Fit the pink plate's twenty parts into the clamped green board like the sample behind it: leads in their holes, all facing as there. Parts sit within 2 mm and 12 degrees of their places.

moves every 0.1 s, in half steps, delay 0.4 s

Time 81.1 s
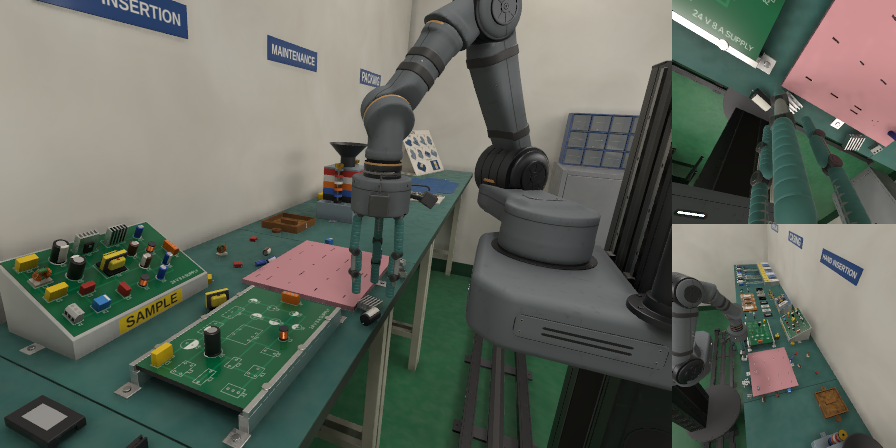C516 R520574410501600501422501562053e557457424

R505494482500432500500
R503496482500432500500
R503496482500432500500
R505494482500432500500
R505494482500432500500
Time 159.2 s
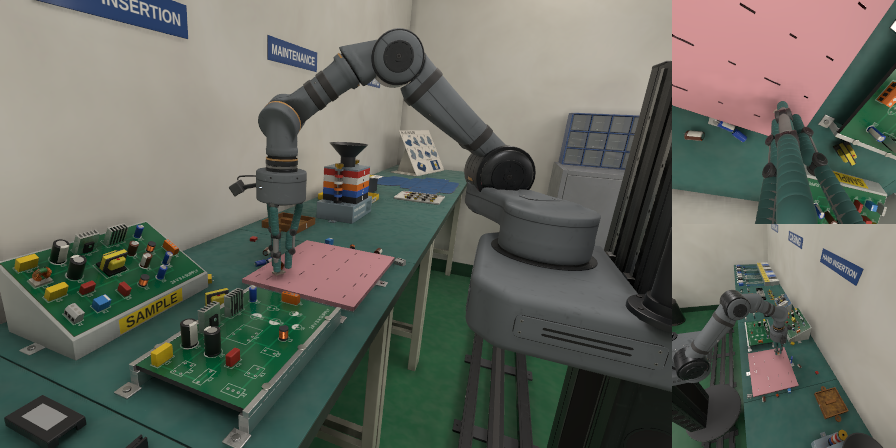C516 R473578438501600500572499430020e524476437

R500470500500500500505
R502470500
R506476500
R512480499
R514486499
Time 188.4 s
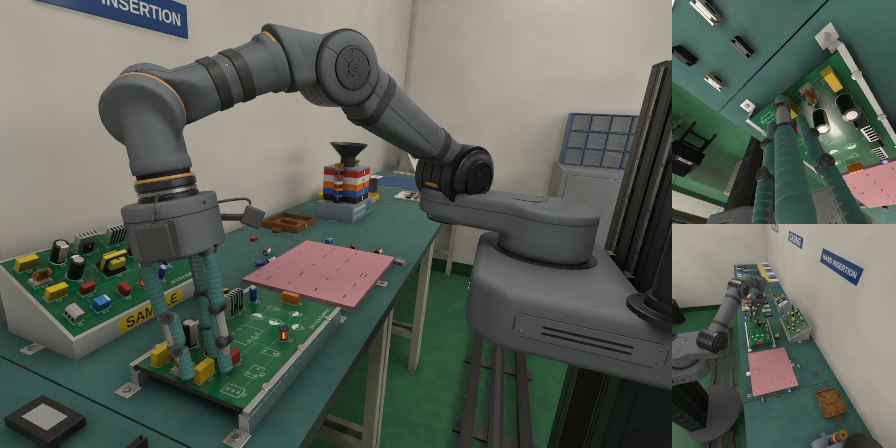C516 R464573349520598492411522539036e498486385

R465494610508528508500
R465500612508528508500
R465500614508528510500
R463500614508528510500
R463502610508528510500e503508554
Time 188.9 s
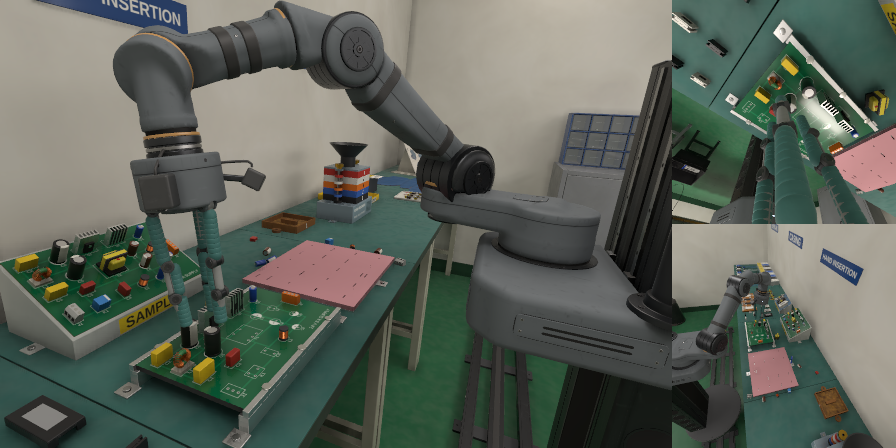C516 R459563364515599494415516550036e500480394

R467512598506526510500
R474524581504522508500
R484536551504512506500
R493544518502504504500
R498528500
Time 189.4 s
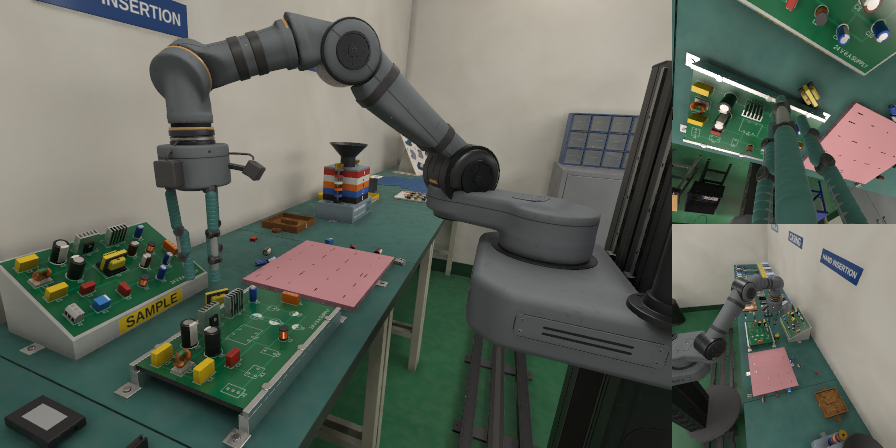C516 R449563394506600498431505572036e501479410

hold
hold
hold
hold
R516514497500502500500
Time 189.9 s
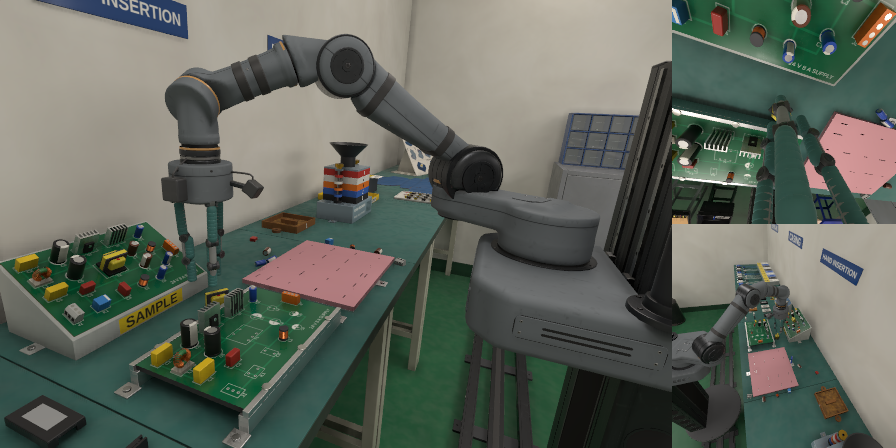C516 R445572405501600500439501579036e500482416

R528528495
R522536495
R510538498
R502530500
R500514500
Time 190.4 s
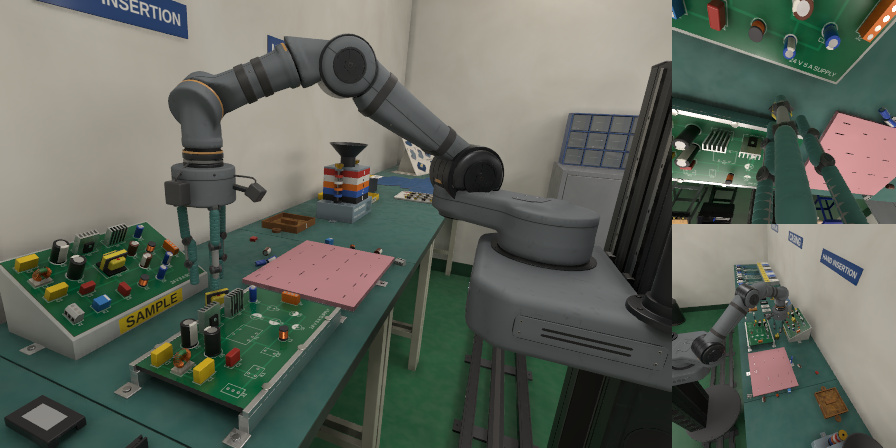C516 R447574405501600500439500579036e501482416

hold
hold
R500500500500500500492
R500500500
hold
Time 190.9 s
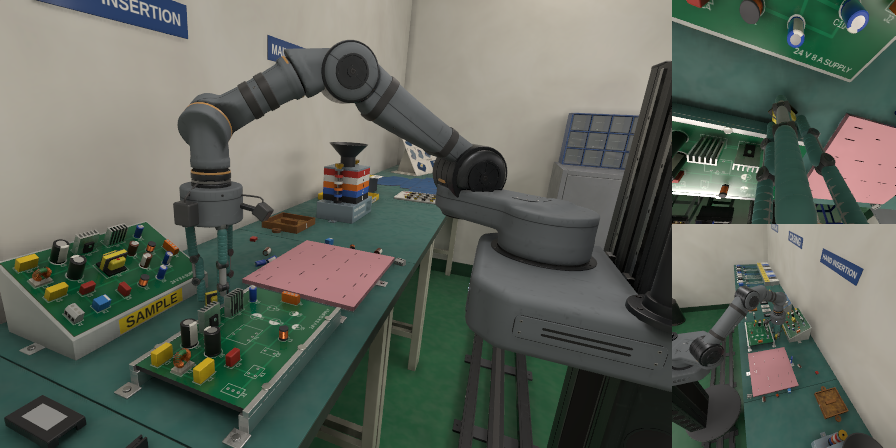C516 R449581405501600500439500579036e502484416

hold
hold
hold
hold
hold
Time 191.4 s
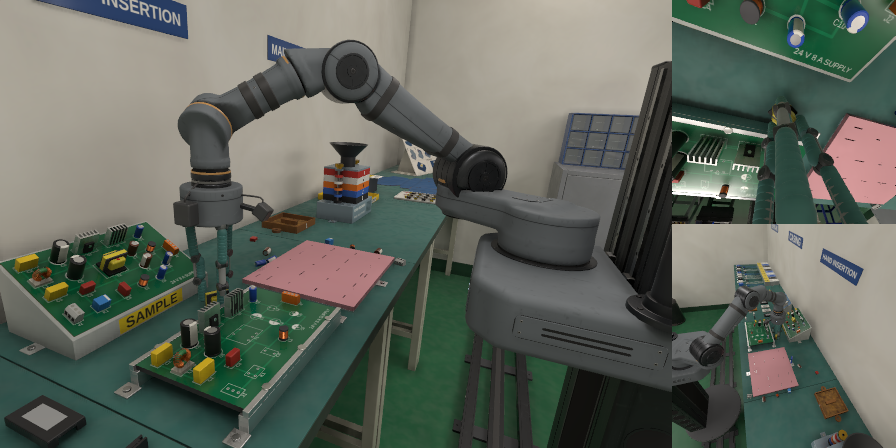C516 R449581405501600500439500579032e502484416

R500492500
R500484500
R500464500
R500446498
R506426492500496498500
R513420481502490498500
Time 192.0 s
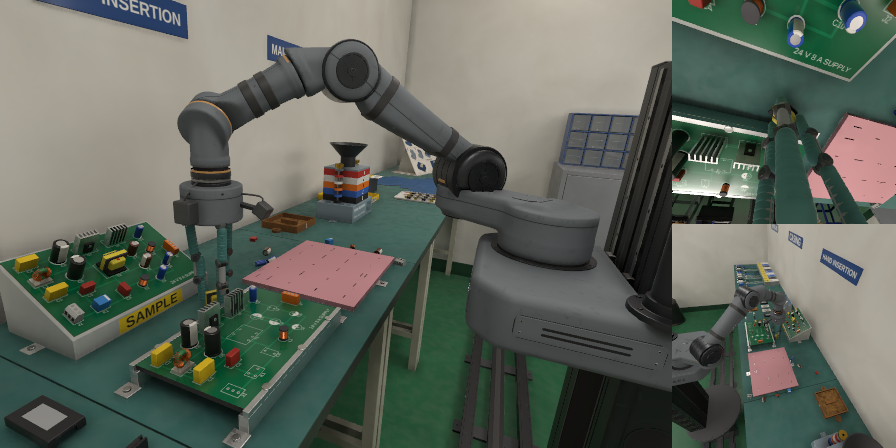C516 R449579405501600500439500579031e502484416

R533442446502474500500
R554474413502458500500
R565494397502450498500
R563502399500450498500e534490456
R552520417498458498500
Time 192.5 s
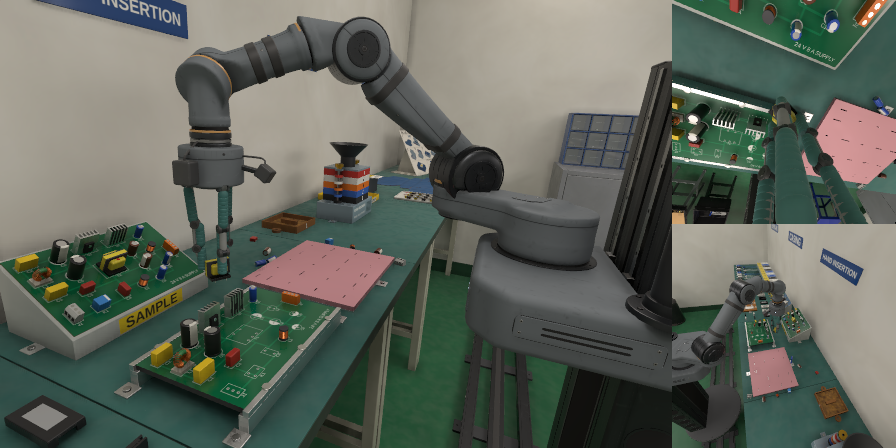C516 R451563402501600501435500576031e506476415

R539538440498470498500
R520550467498484498500
R505550488
R500530500
R500510502
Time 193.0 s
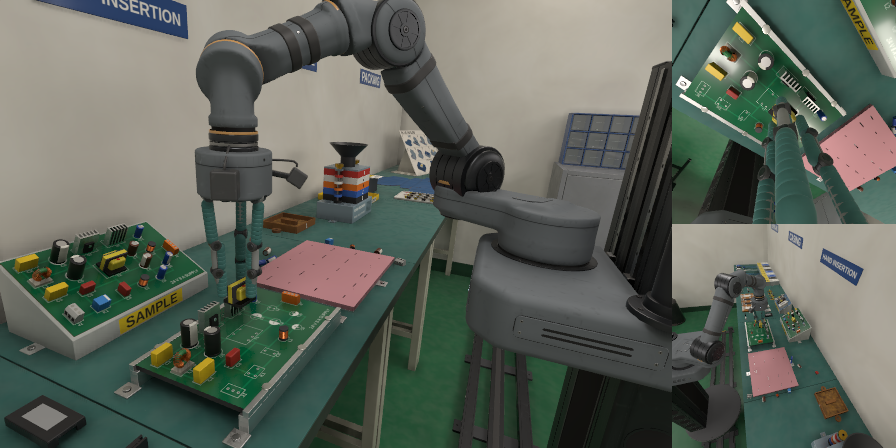C516 R467564377501600502409500542031e515471404

hold
hold
R498502502
R498502502500498500500
R500502500
